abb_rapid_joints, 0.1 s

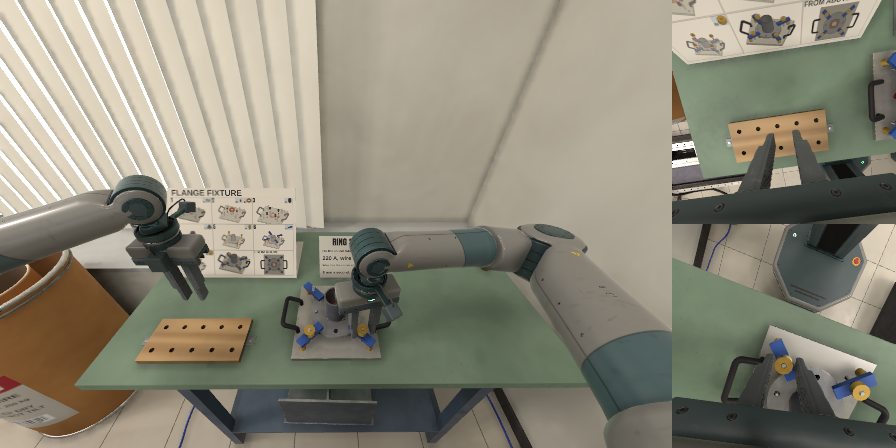R joints 79 26 -86 127 -99 95 87, 442 -64 212, 0 0 -100, -22 98 0, 36. L joints 84 64 -76 124 92 -98 60, 485 343 296, 0 0 -100, 0 -100 0, 29. Torso joints 706. Base. Head 0 35. Camera 143 2 748, 81 0 -58, 0 -100 0
T_ROB_R: MoveAbsJ [79.0,26.4,-86.1,126.7,-98.7,95.3,87.0], vmax, fine, tool0;
T_ROB_R: g_MoveTo 35.9;
T_ROB_L: MoveAbsJ [83.8,64.2,-76.1,124.0,92.2,-98.5,59.6], vmax, fine, tool0;
T_ROB_L: g_MoveTo 28.7;
Set_torso [706.0];
Set_base [0.0,0.0,0.0];
Set_head [0.0,35.4];

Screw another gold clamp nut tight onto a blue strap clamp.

T_ROB_R: MoveAbsJ [80.4,26.5,-87.7,126.8,-98.3,93.8,50.3], vmax, fine, tool0;
Set_base [0.0,-0.1,0.0];
